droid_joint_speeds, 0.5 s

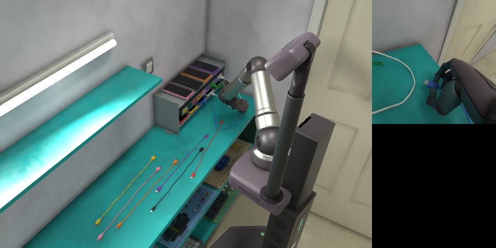R joints 42 63 15 84 95 -52 -9, 500 -417 837, 33 -29 -90, -65 -76 0, 4, tips 18 33 106, 19 60 107, 7 45 63, -10 42 56, -22 41 51. Torso joints 722. Base. Camera -438 1069 2165, 52 -57 -64, -73 -68 1

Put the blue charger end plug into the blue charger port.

[0.12, -0.21, 0.07, 0.04, -0.14, 0.31, -0.50, 1.00, -0.002, 0.001, 0.000, 0.000, 0.000, 0.000, 0.000, 0.000, 0.000, 0.001, 0.003, -0.002, 0.000, 0.000, 0.000, 0.000, 0.000, 0.000, 0.000]
